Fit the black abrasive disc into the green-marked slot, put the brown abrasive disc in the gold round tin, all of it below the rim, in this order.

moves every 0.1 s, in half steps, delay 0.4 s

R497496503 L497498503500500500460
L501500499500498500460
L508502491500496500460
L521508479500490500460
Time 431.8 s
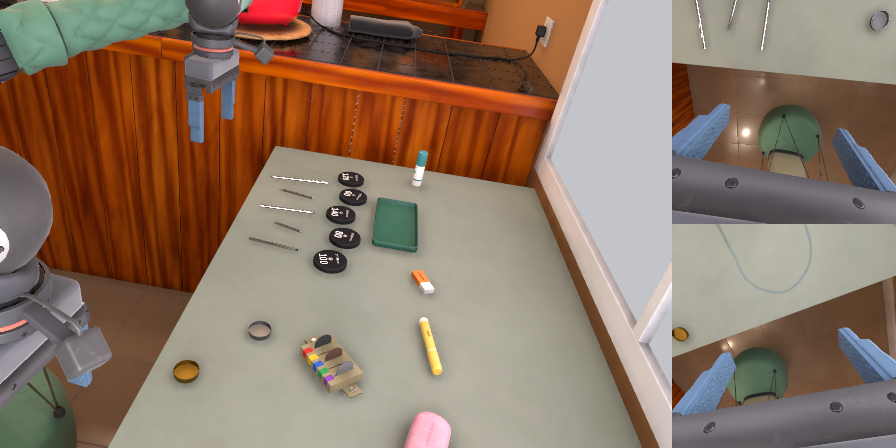C532 R451606321500600500474500403110e335569273 L460598473500600500474500403110e439560596

L535516464500486500460
L547526448500480500461
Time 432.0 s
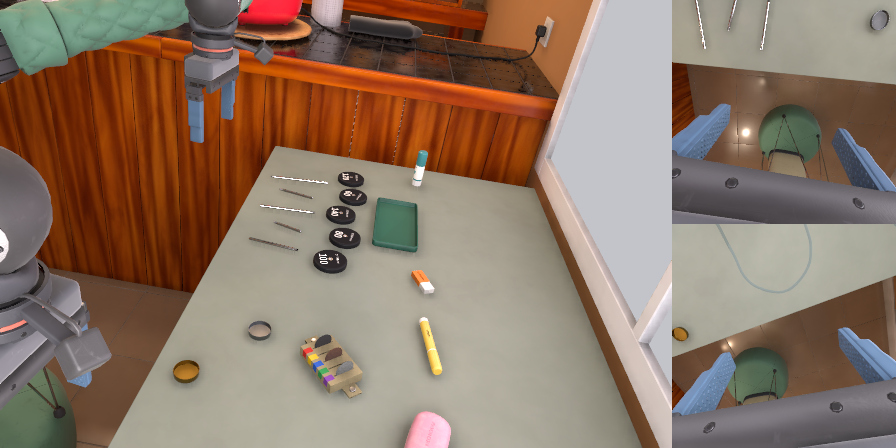C532 R451606321500600500474500403110e335569273 L460598473500600500475500403098e439560596

L559532434499474499500
L565536430499470499500e544504421
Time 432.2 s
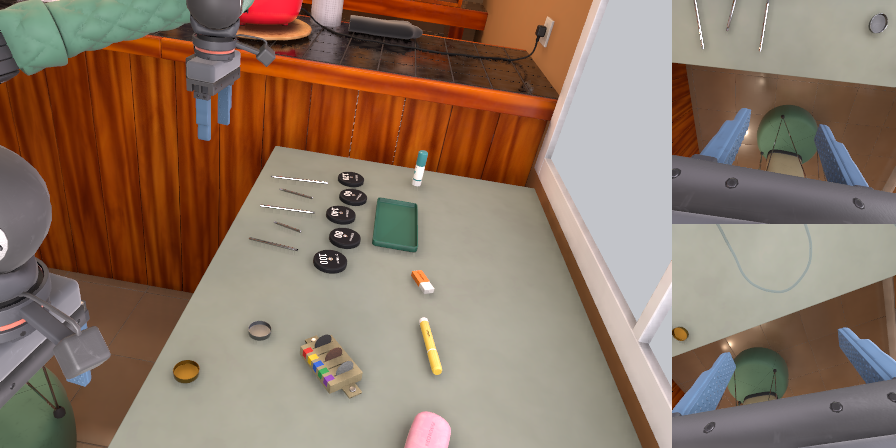C532 R450606322500600500474500403110e335569273 L462599470500600500478500402049e441560593

L568540427499470499500
L564542428499470499500
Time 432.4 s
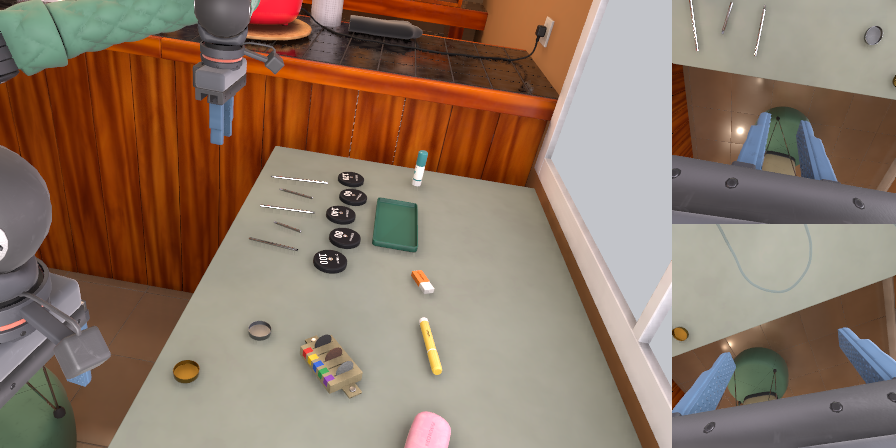C532 R450606322500600500474500403110e335569273 L465601466499600500483500402019e443560591

L565546427499468499500
L565550430500468497500e537520413
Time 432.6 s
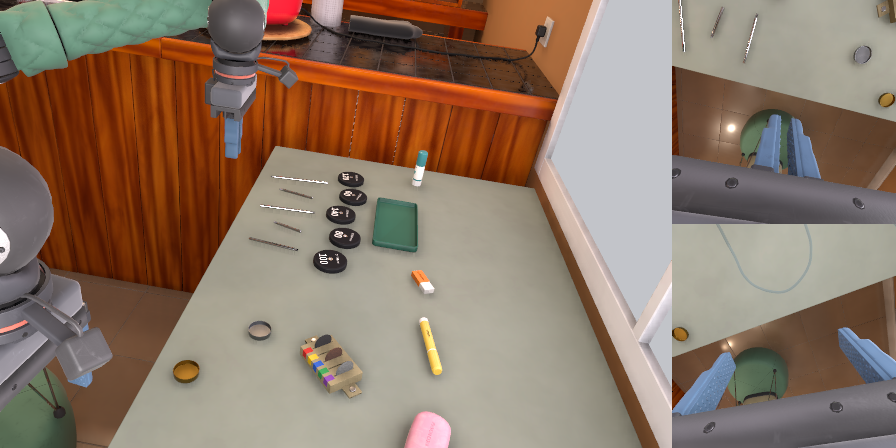C532 R451606321500600500474500403110e335569273 L472605459499600500493500400009e447560584

L563552433500470497500e533520415
L561556434499470499500e532528413
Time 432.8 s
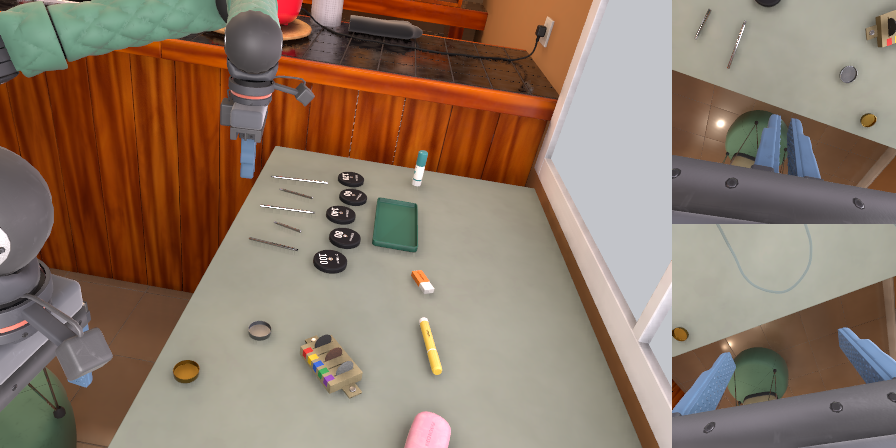C532 R451606321500600500474500403110e335569273 L481611449499600500507500400009e453561572

L560560436499470499500e530536412
L557564436499470499500e528538412
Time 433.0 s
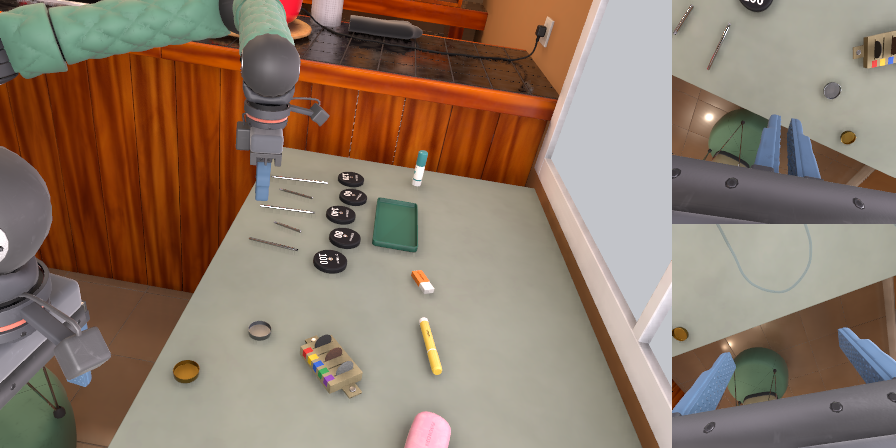C532 R451606321500600500474500403110e335569273 L487615443499600500516500401009e455562568

L555568439499470499500e525542412
L548562449499474499500e518540425
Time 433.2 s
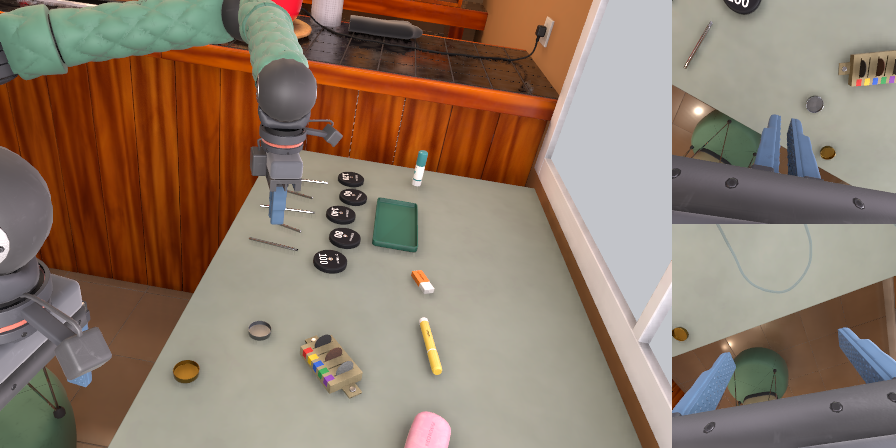C532 R451606321500600500474500403110e335569273 L495622434499600500529501404009e460565555

L539556460497480497500
L527540473498488496500
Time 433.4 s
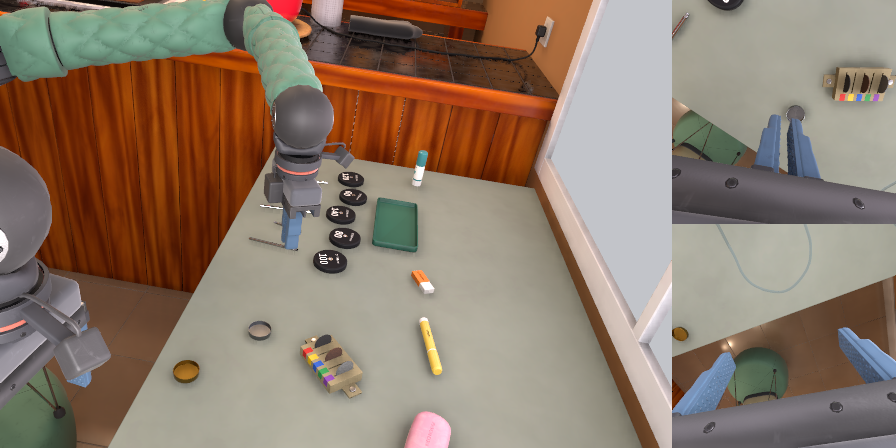C532 R450606321500600500474500403110e335569273 L500628428499600501537501407009e461567551

L516526485
L508510491
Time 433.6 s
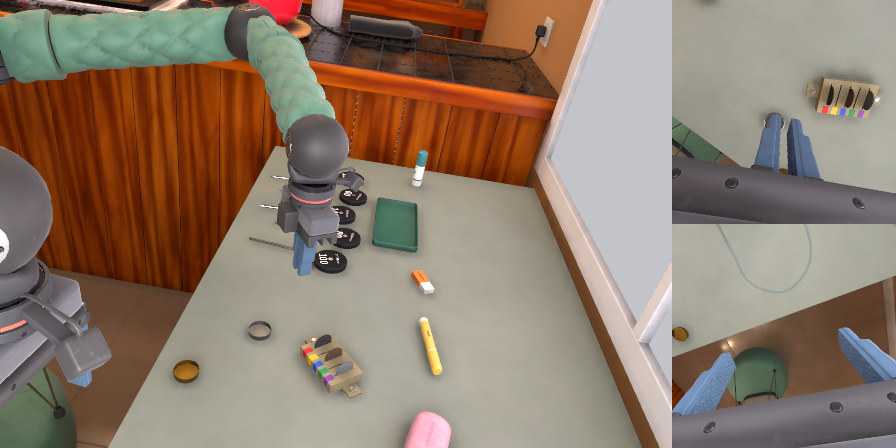C532 R451606321500600500474500403110e335569273 L507637420499600500549501413009e465572540

hold
L499498501
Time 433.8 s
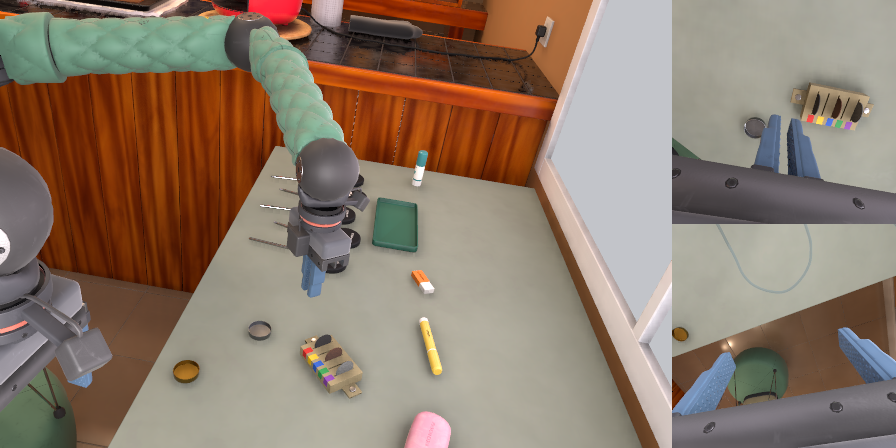C532 R451606321500600500474500403110e335569273 L510641418499600500553500415009e465573537

hold
hold
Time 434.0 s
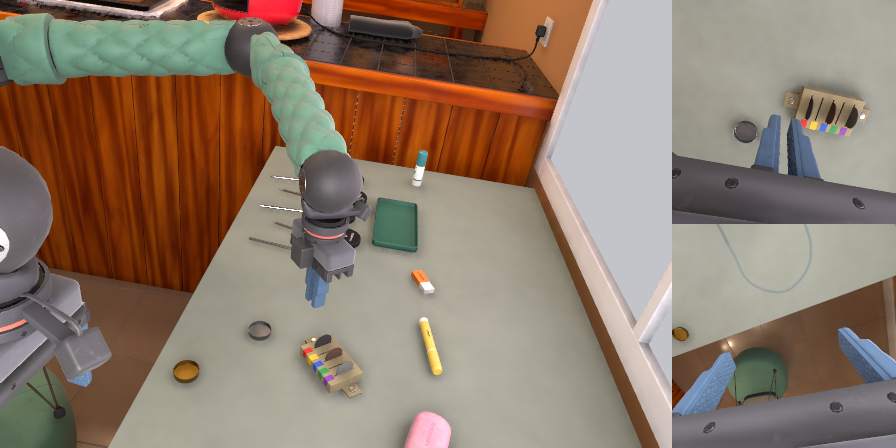C532 R451606322500600500474500403110e335569273 L511643416500600500553500415009e466575535

hold
hold
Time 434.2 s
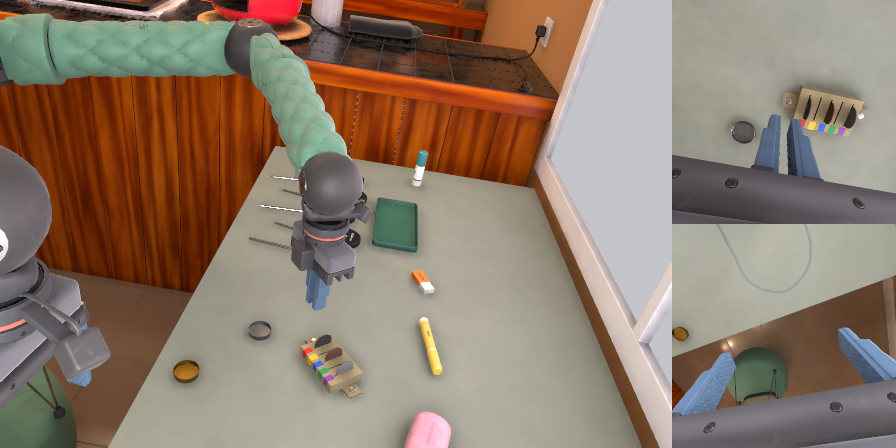C532 R450606321500600500474500403110e335569273 L511644416500600500553500415009e466575534

L499494504
L498494506
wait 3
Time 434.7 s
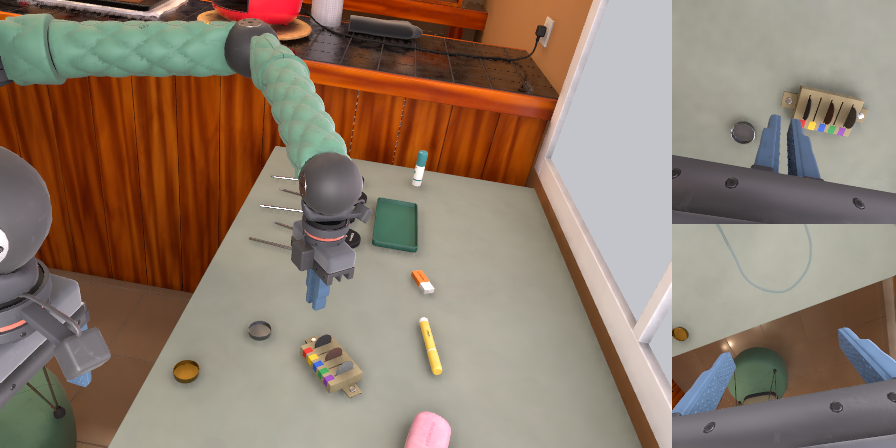C532 R451606321500600500474500403110e335569273 L512644416500600500553500415009e466575534

L501500496
L506504490
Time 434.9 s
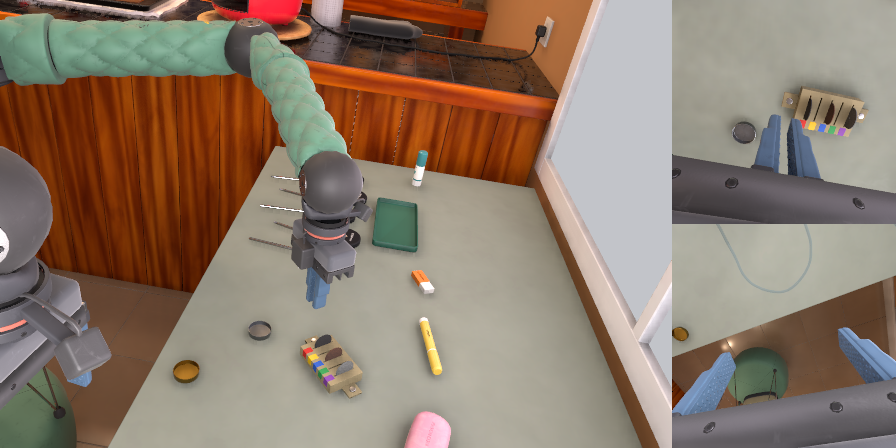C532 R451606322500600500474500403110e335569273 L511643416500600500553500415009e466575535

L512510481
L517518475500498500500
L517526472
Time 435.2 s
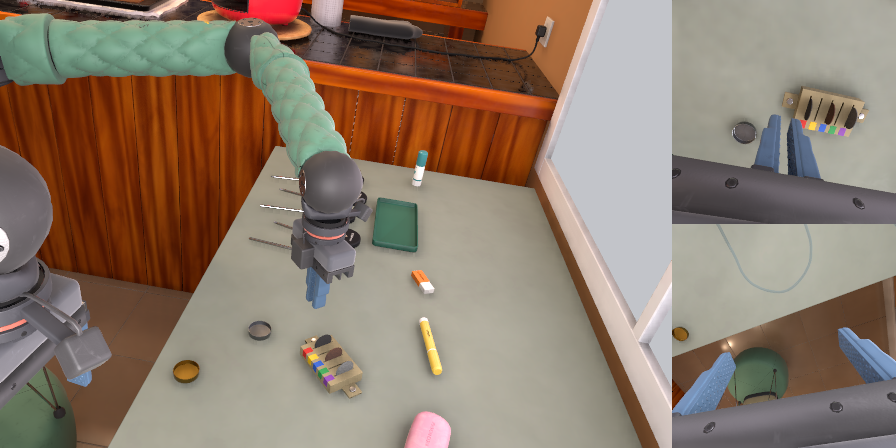C532 R451606322500600500474500403110e335569273 L511643416501600500553500415009e466575535

L514528481e505524456
L508524488e502518467
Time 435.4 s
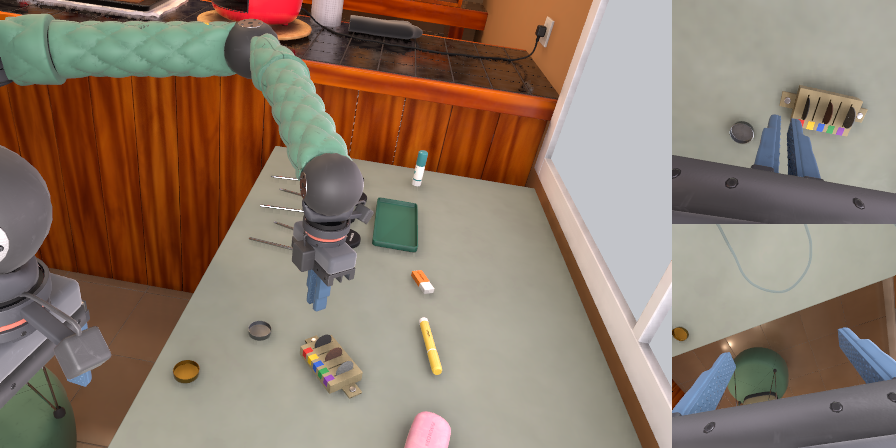C532 R451606322500600500474500403110e335569273 L512644415500600500553500415009e466576533

L501514496
L499506501
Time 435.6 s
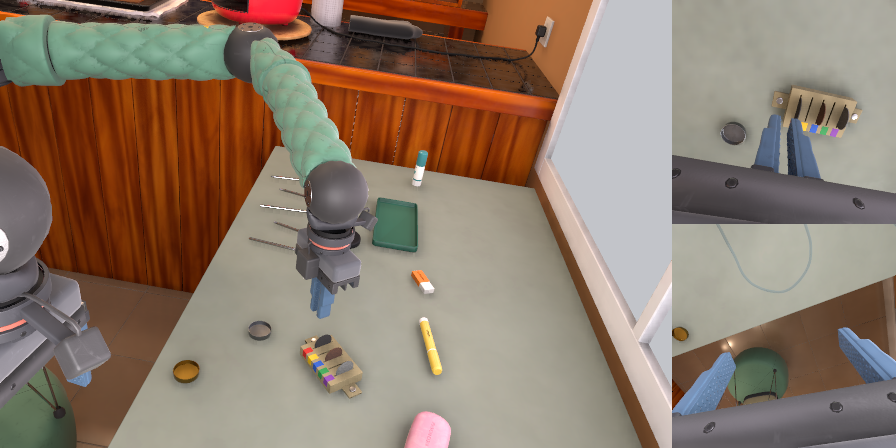C532 R451606322500600500474500403110e335569273 L514646412500600500554500416009e466577529

hold
hold
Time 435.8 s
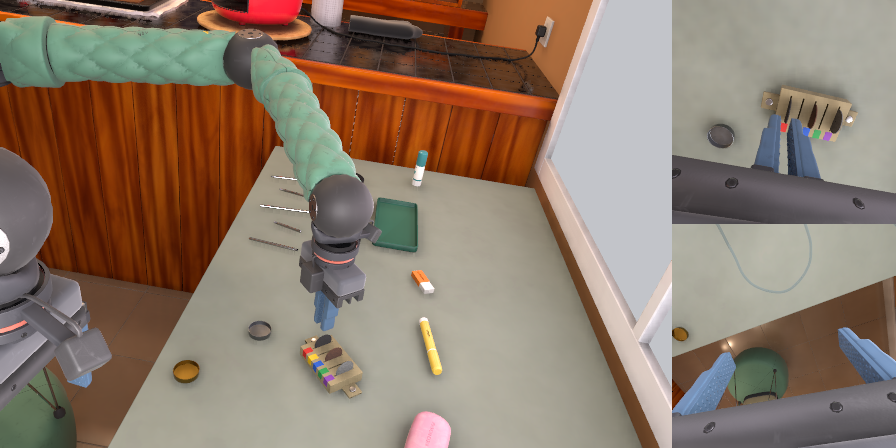C532 R451606321500600500474500403110e335569273 L516650409500600500554500416009e467579525

hold
L500504503
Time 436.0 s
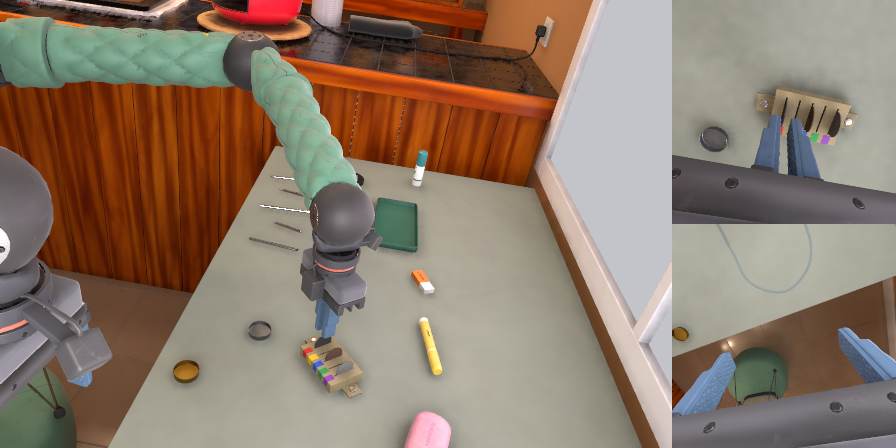C532 R451606322500600500474500403110e335569273 L516652409500600500554500416009e467580525

L500510503
L499516504
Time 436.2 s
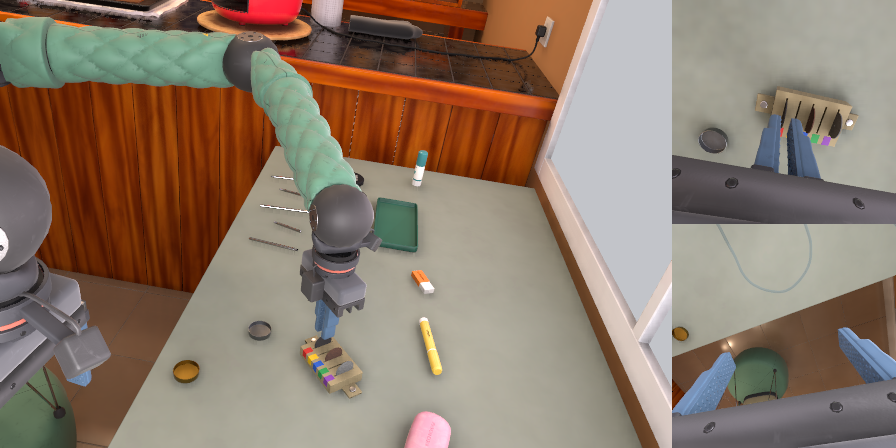C532 R450606321500600500474500403110e335569273 L516652409500600500554500416009e467580525

L497514503
L499510501
L499506501
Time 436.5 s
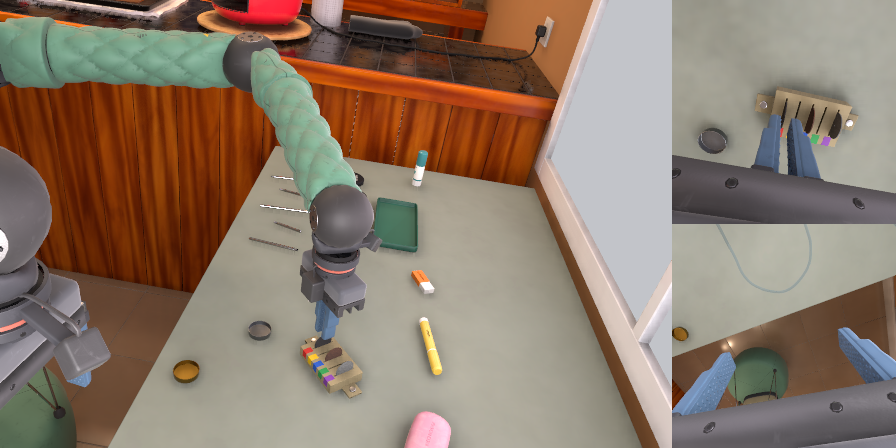C532 R450606321500600500474500403110e335569273 L516653409500600500554500416009e467581525

R499496501
hold
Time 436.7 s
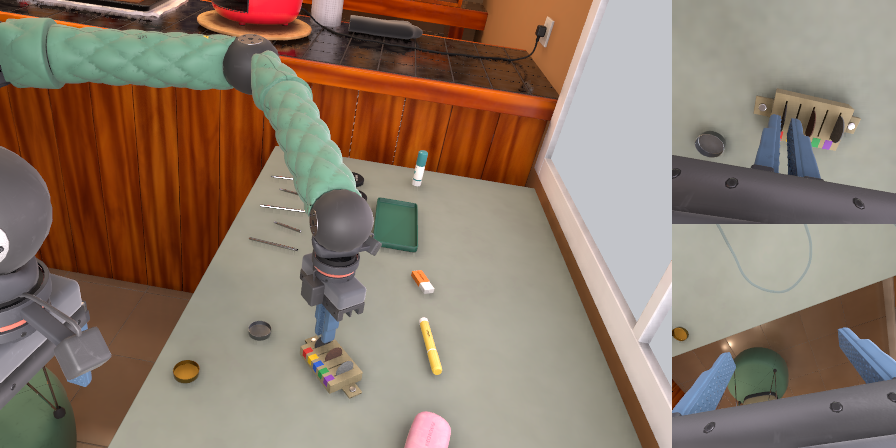C532 R451606321500600500474500403110e335569273 L516655409500600500554500416009e467581525

L499496501500500500491
hold
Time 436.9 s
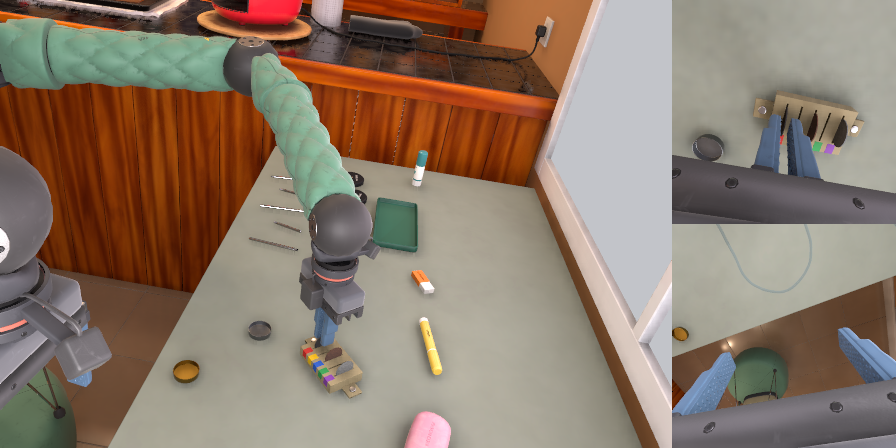C532 R451606322500600500474500403110e335569273 L516656409500600500554500416009e467582525

hold
hold
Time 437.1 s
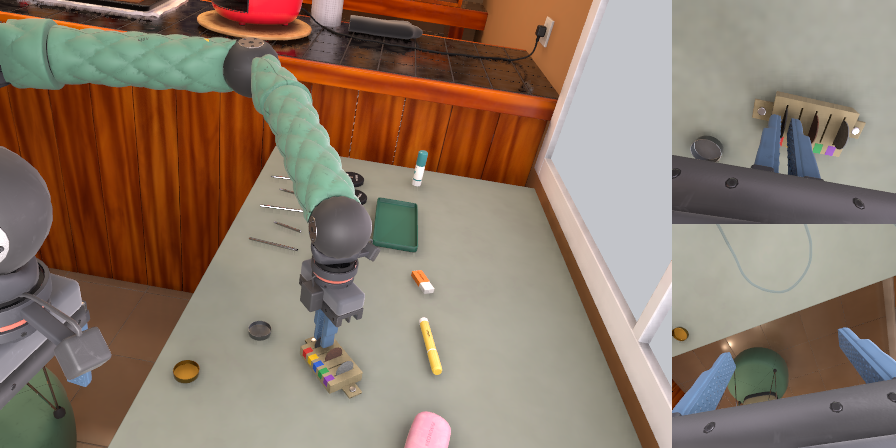C532 R451606321500600500474500403110e335569273 L516657409500600500554500416009e467583525

hold
hold
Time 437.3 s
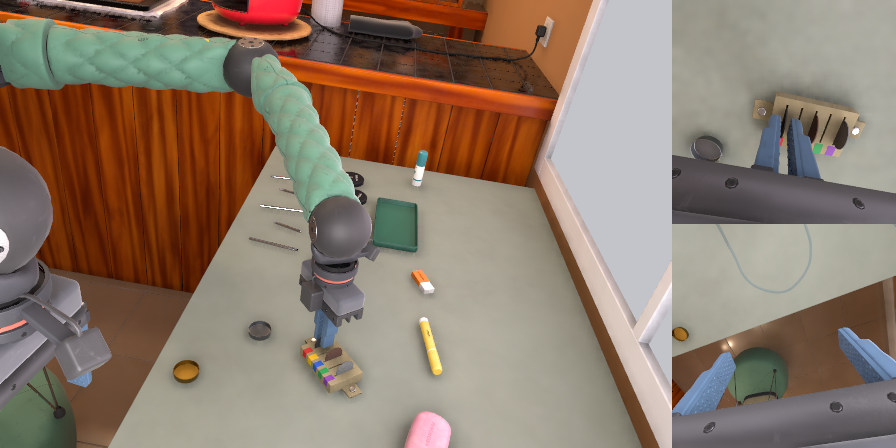C532 R451606321500600500474500403110e335569273 L516657409500600500554500416009e467583525

L499494501
L499490501
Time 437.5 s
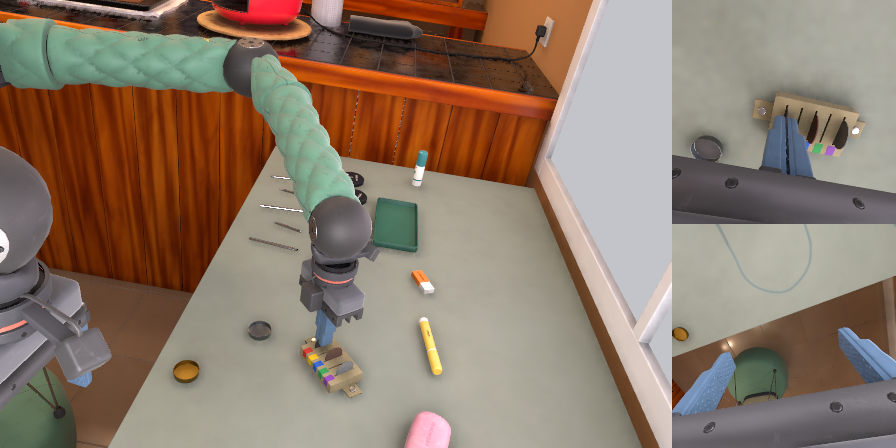C532 R451606321500600500474500403110e335569273 L516657409500600500554500416000e467583525

L499482501
L499474501
L499466501
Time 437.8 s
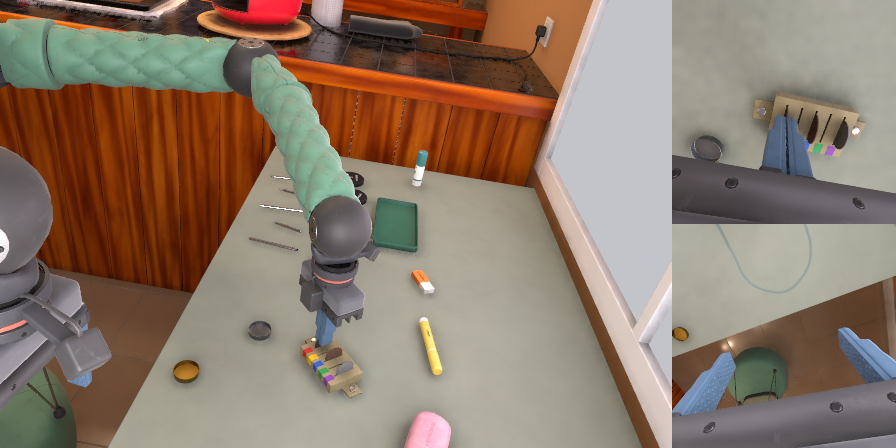C532 R451606321500600500474500403110e335569273 L516657409500600500554500416000e467583525

L499460501
L503462497e499488480
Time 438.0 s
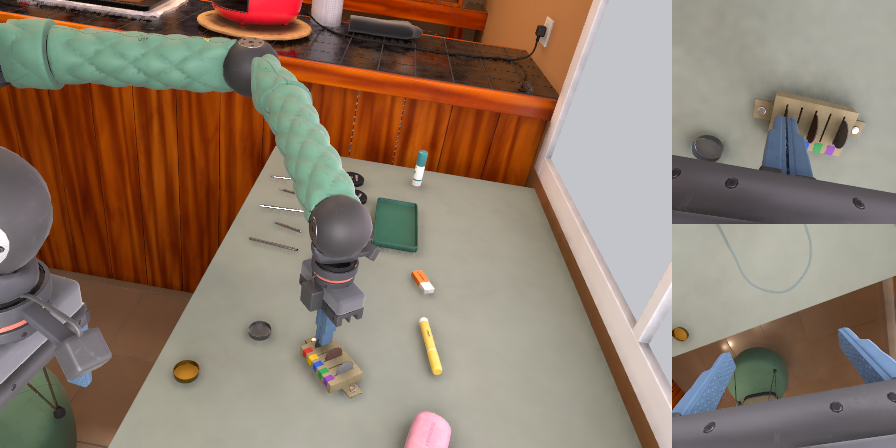C532 R451606321500600500474500403110e335569273 L516656409500600500554500416000e467582525

L506470490
L516480476
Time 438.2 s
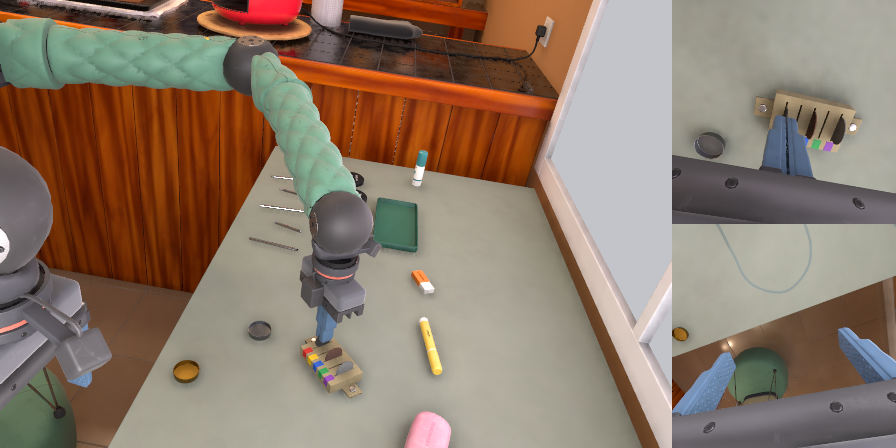C532 R451606321500600500474500403110e335569273 L516654409500600500554500416000e467581525

L519490466
L521500465
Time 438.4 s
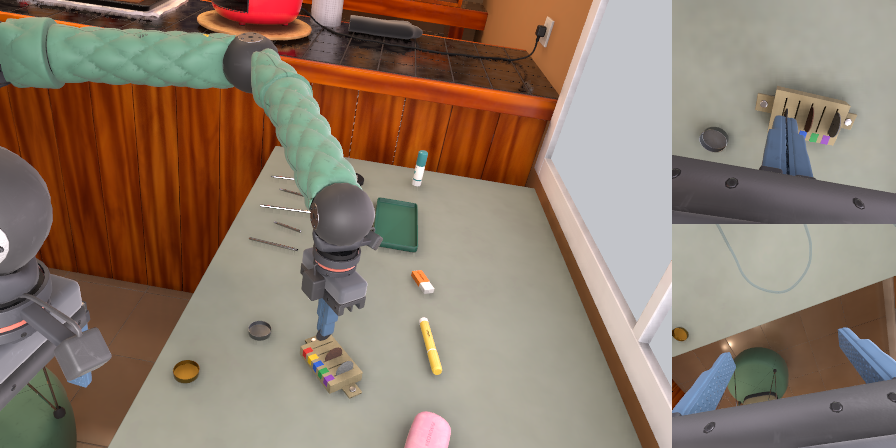C532 R451606321500600500474500403110e335569273 L516650409500600500554500416000e467580525

L518504471
L512514481
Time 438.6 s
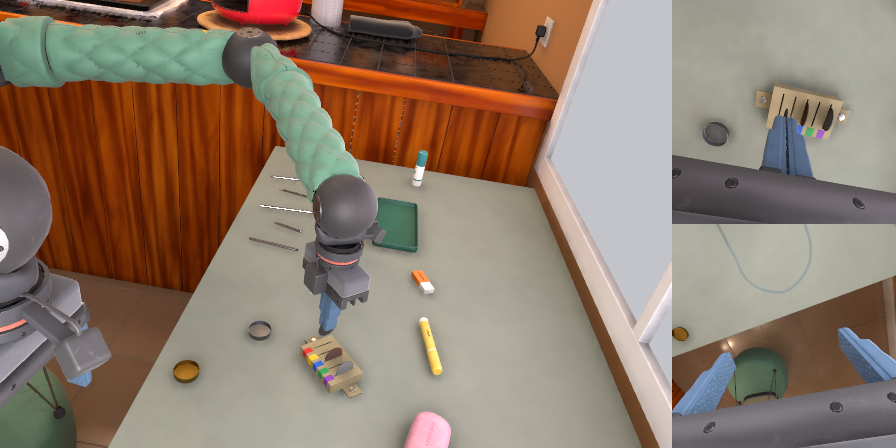C532 R451606321500600500474500403110e335569273 L517647407500600500554500416000e467578524

L505524491
L501524499
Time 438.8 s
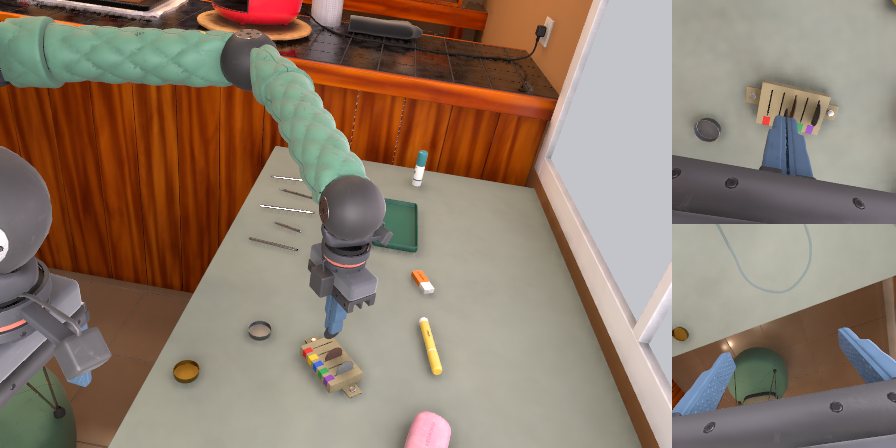C532 R451606321500600500474500403110e335569273 L519646404500600500554500416000e467578519

L500516503
hold
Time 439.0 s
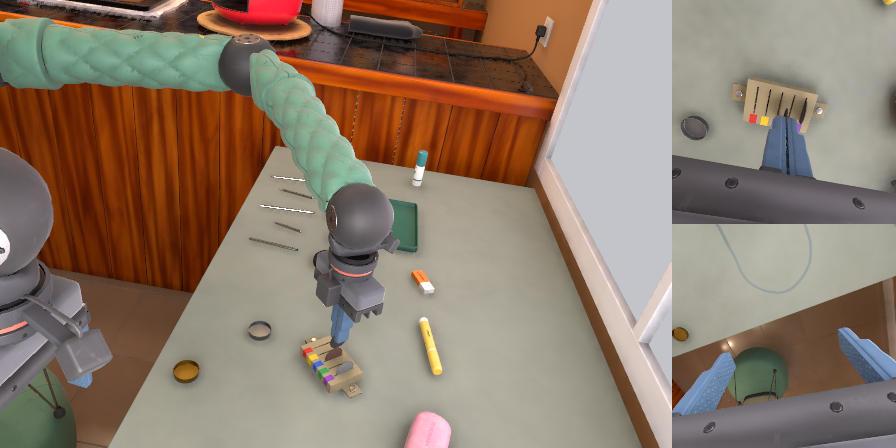C532 R451606321500600500474500403110e335569273 L522647400500600500554500416000e467579515

hold
L499496501
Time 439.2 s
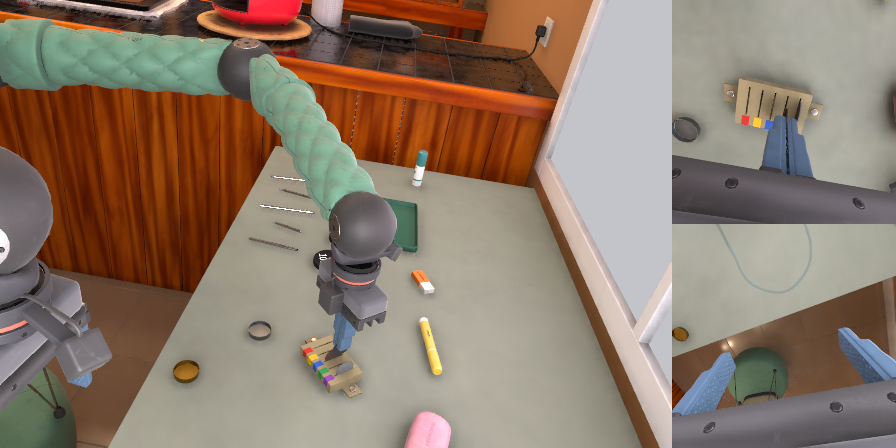C532 R451606321500600500474500403110e335569273 L523650399500600500554500416000e467581513

hold
L499498501
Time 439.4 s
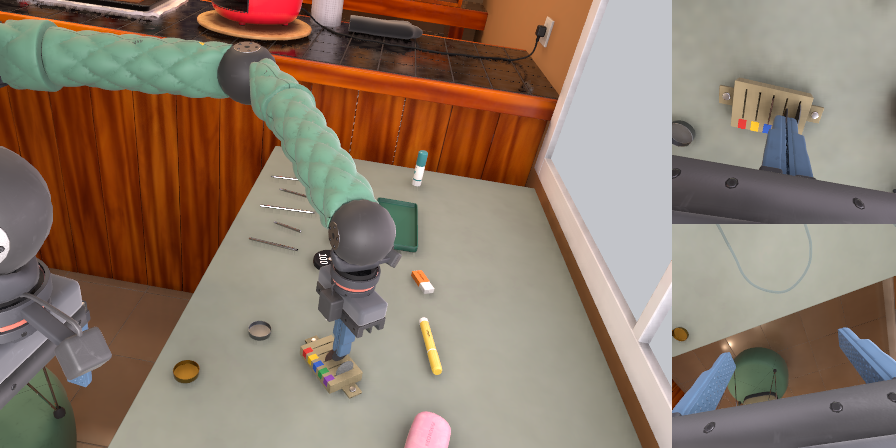C532 R451606321500600500474500403110e335569273 L523652399500600500554500416000e467582513

L499502501
L499506501
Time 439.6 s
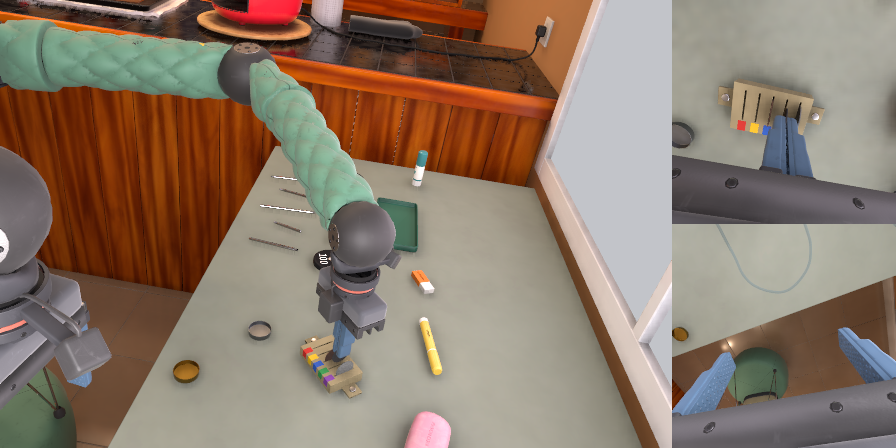C532 R451606321500600500474500403110e335569273 L523652399500600500554500416000e467582513

L499508501e499512480
L499506501
L497500503
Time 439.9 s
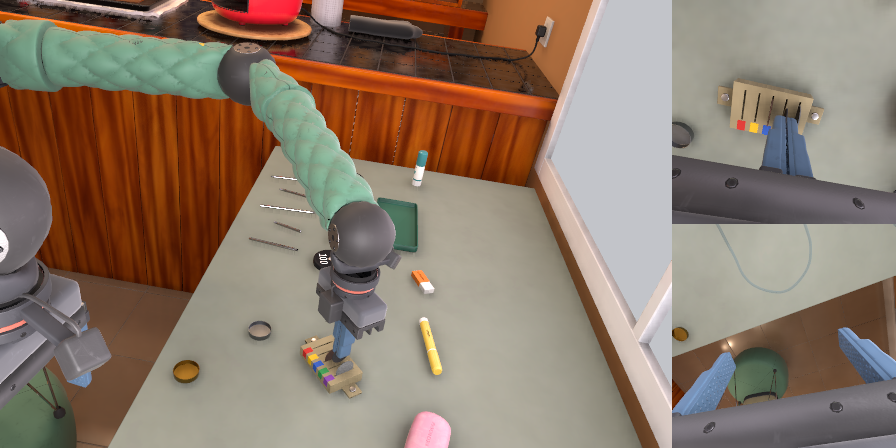C532 R451606321500600500474500403110e335569273 L523652399500600500554500416000e467582513

hold
L496500504
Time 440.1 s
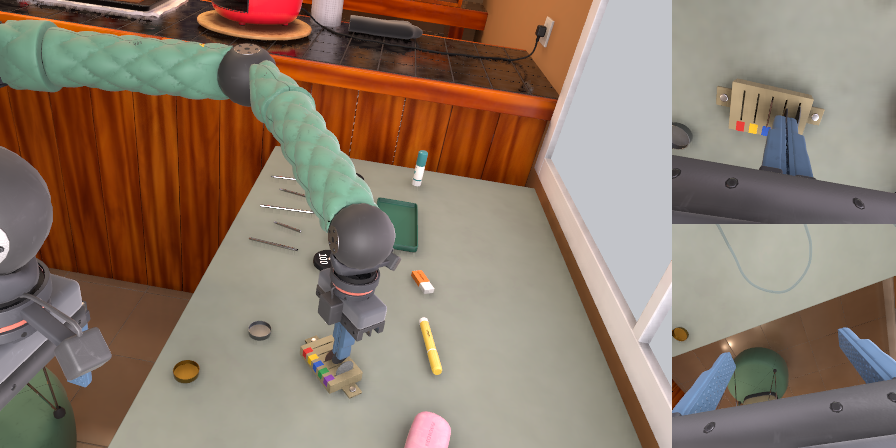C532 R451606321500600500474500403110e335569273 L523654399500600500554500416000e467583512

hold
hold
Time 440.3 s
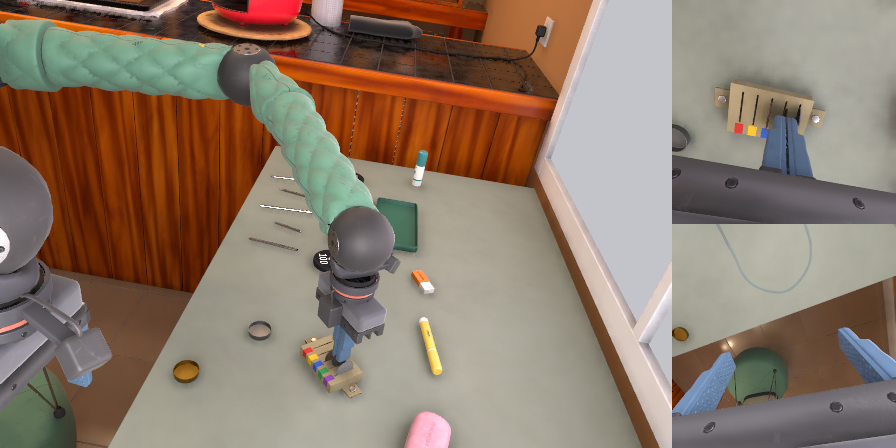C532 R451606321500600500474500403110e335569273 L523654398500600500554500416000e467583512

L498496506
L497500503
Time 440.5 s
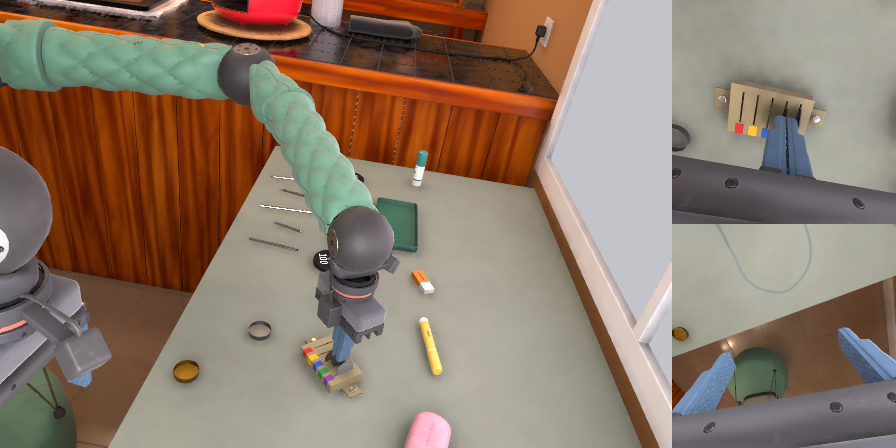C532 R451606321500600500474500403110e335569273 L523654399500600500554500416000e467583513

L499504501
L500506500
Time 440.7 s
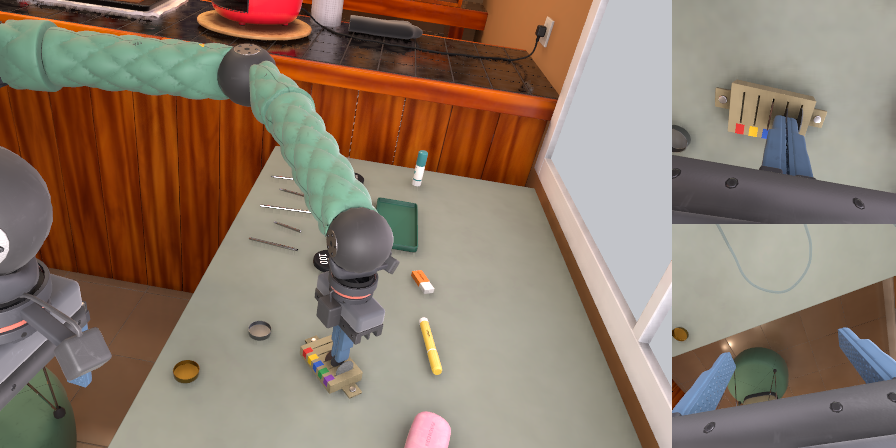C532 R451606321500600500474500403110e335569273 L523655399500600500554500416000e467583513

L499504501
L499504501
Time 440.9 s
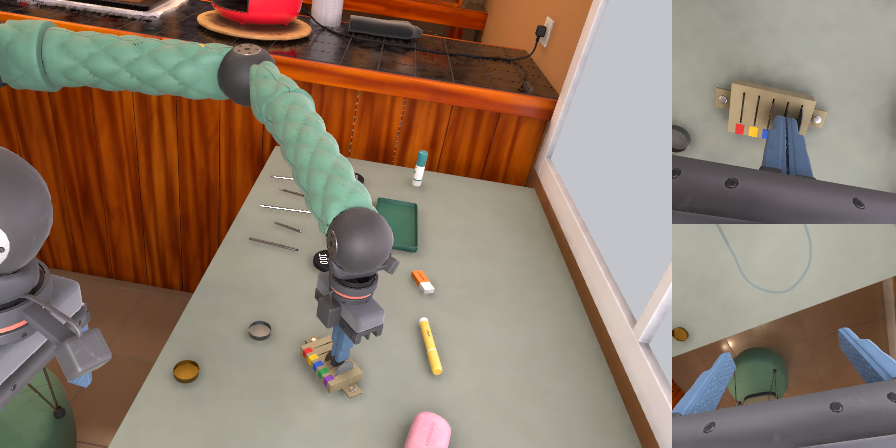C532 R451606321500600500474500403110e335569273 L523655399500600500554500416000e467583513

hold
hold
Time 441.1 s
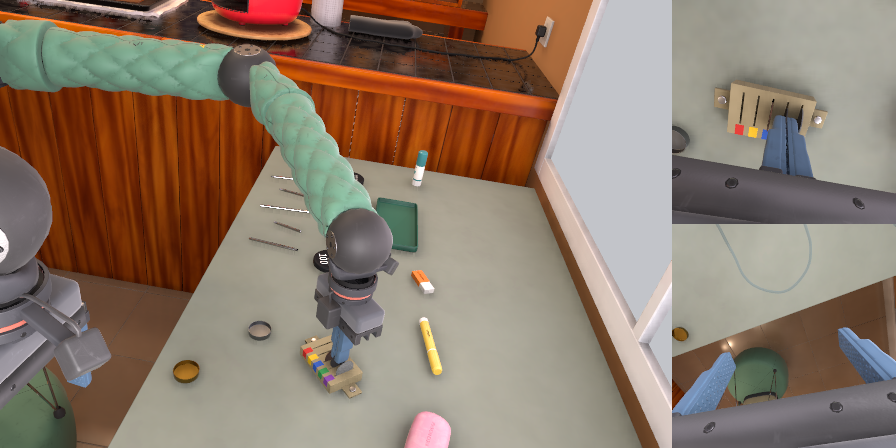C532 R451606321500600500474500403110e335569273 L523656399500600500554500416000e467583513

hold
L499498501500500500510
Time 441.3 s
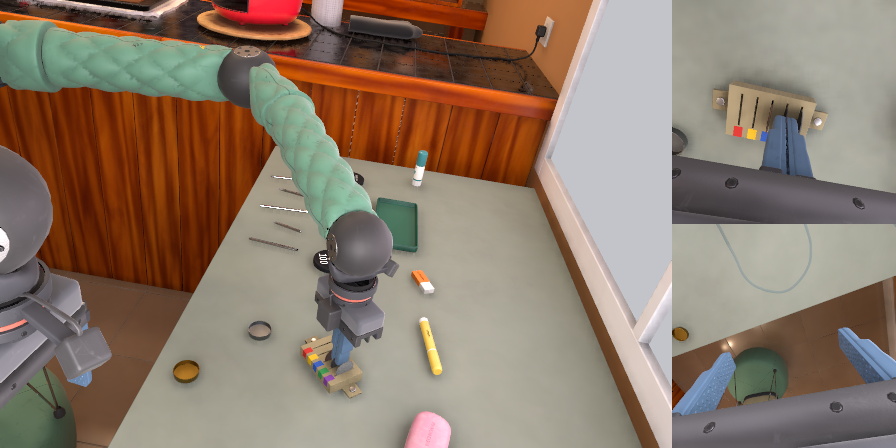C532 R451606321500600500474500403110e335569273 L523657399500600500554500416000e467584512

L499498501500500500508
hold
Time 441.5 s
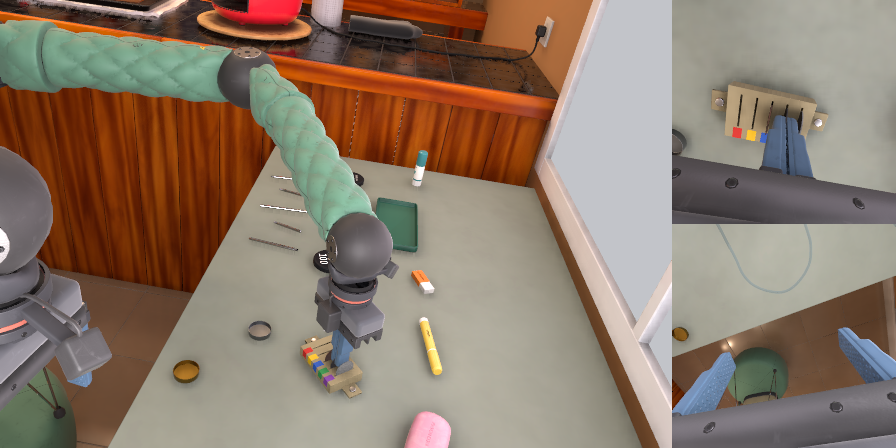C532 R451606321500600500474500403110e335569273 L523657399500600500554500416000e467584512

hold
hold
hold
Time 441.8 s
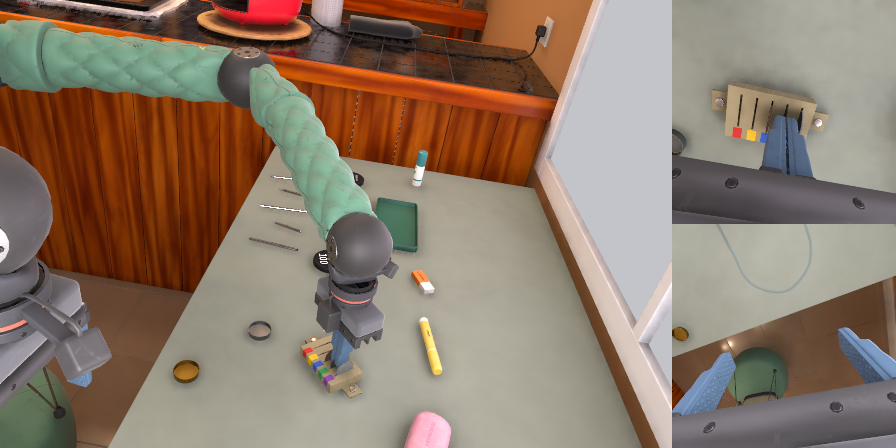C532 R451606321500600500474500403110e335569273 L523657399500600500554500416010e467584512

L497492503
L497486503
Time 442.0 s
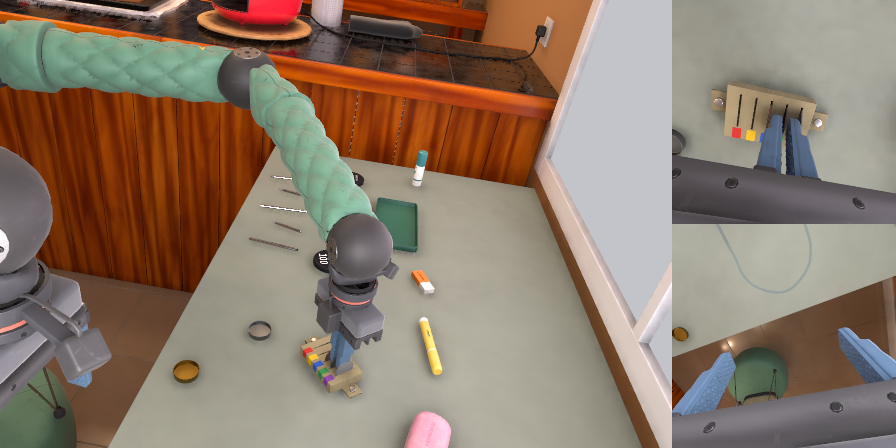C532 R451606321500600500474500403110e335569273 L523657398500600500554500416006e467584512

L499482504
L497478503
L497476503
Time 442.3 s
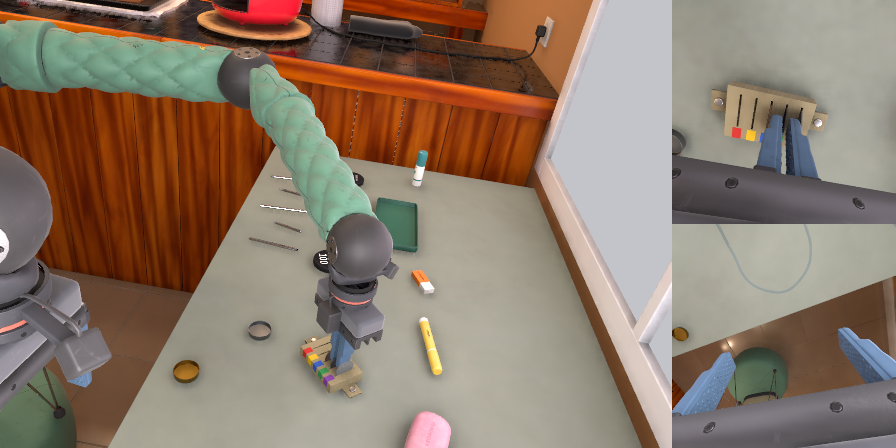C532 R451606321500600500474500403110e335569273 L523657399500600500554500416006e467584512

L495476506
L491486513
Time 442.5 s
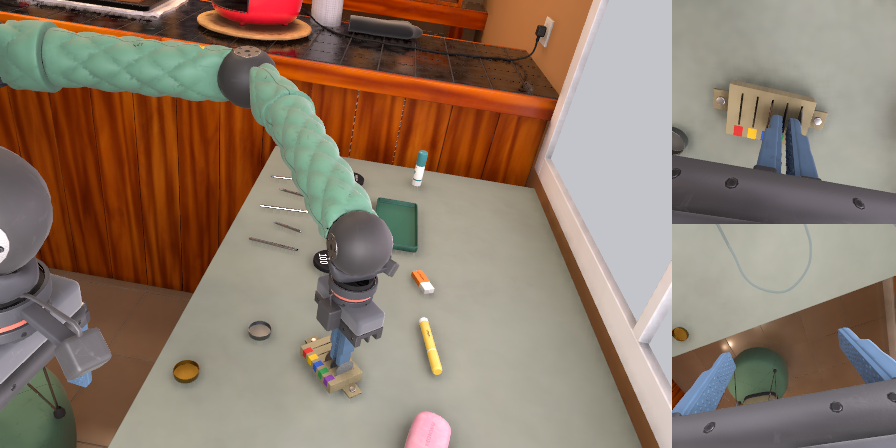C532 R451606321500600500474500403110e335569273 L523656399500600500554500416006e467584512

L490494518500500500503
L490500518e500506500
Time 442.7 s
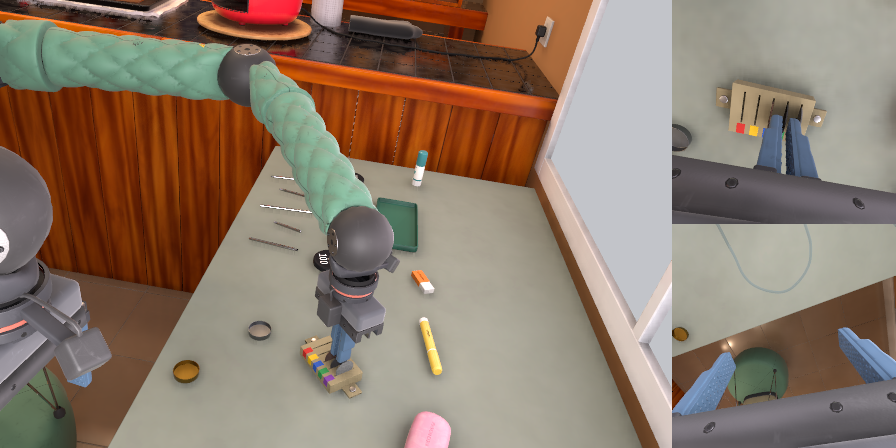C532 R451606321500600500474500403110e335569273 L523654399500600500554500416006e467583513

L491500513e501506493
Le499506489
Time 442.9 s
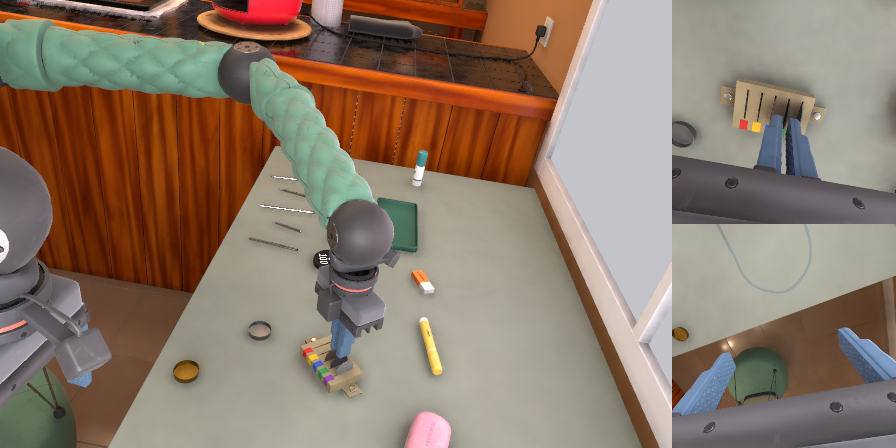C532 R451606321500600500474500403110e335569273 L522652399500600500554500416006e467582513

L499498504
hold
